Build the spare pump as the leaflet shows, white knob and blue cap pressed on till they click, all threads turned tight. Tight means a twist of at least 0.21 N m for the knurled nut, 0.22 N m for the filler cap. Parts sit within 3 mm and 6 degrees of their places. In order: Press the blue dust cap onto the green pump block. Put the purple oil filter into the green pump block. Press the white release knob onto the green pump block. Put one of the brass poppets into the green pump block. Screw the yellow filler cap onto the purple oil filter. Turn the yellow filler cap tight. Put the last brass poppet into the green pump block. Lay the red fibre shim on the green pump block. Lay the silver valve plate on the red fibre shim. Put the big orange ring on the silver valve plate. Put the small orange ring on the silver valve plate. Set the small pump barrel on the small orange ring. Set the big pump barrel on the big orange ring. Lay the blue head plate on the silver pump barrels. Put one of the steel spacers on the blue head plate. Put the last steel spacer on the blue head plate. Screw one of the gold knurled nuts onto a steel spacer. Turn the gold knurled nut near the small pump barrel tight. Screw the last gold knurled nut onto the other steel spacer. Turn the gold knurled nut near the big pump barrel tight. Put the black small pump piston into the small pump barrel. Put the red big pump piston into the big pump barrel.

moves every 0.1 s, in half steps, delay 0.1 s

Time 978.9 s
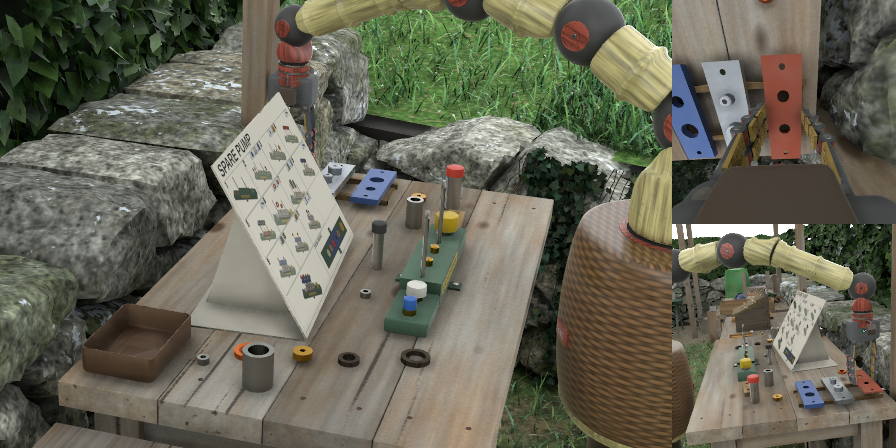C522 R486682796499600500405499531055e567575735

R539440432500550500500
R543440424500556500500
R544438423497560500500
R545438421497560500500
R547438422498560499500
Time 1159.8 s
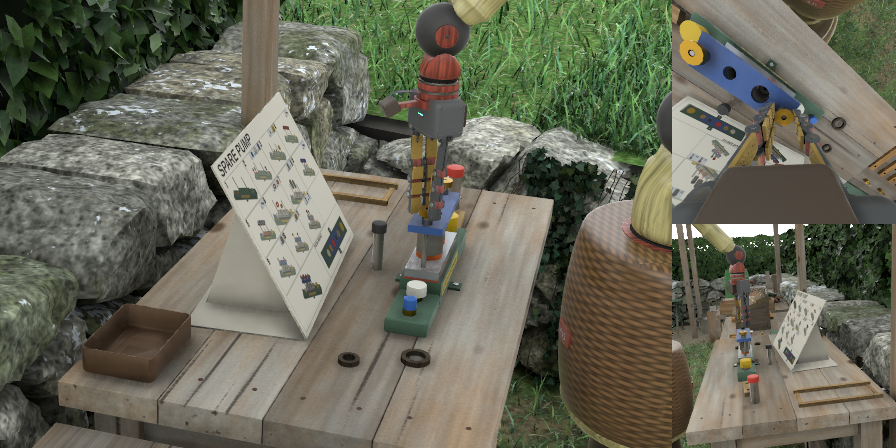C522 R544655664500600500542500409033e623516671

hold
hold
hold
R503498503500474500500
R503498503500432500500
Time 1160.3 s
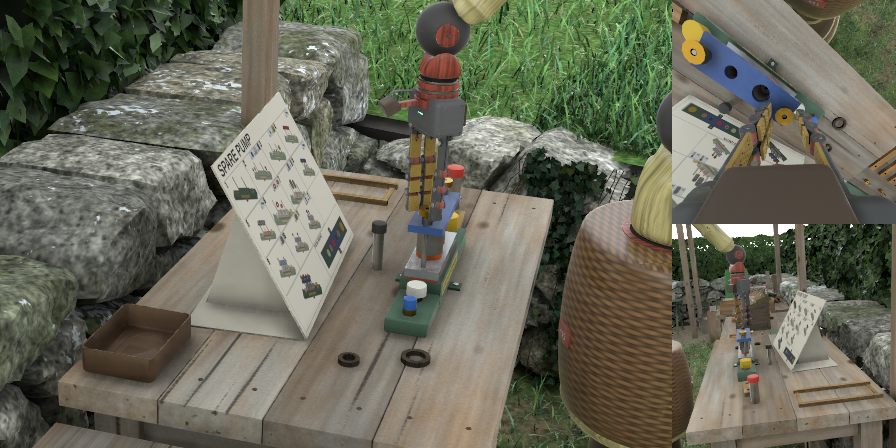C522 R545655664500600500548500413039e623516671

R503498503500402500500
R502498501500394500500
R502496501500392500500
R502496501500392500500
R503496503500392500500
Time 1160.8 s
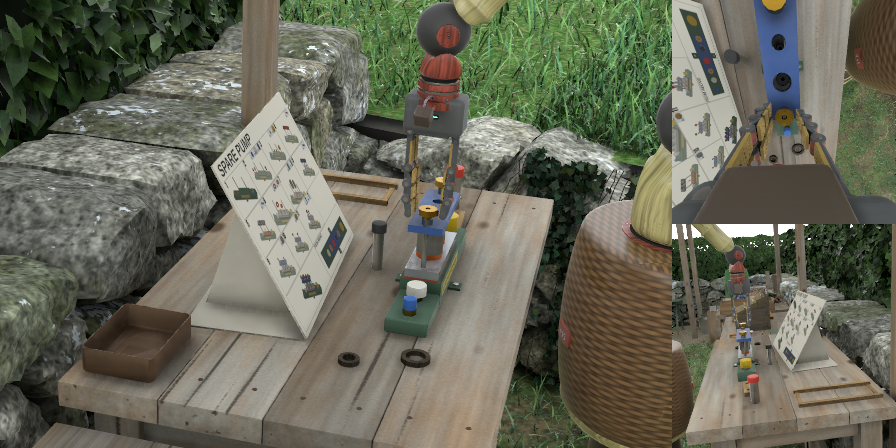C522 R545655664500600500600500490039e623516671

R503498503500392500500
R502498501500392500500
R500498503501392498500
R500496503501392498500
R502496501500392500500
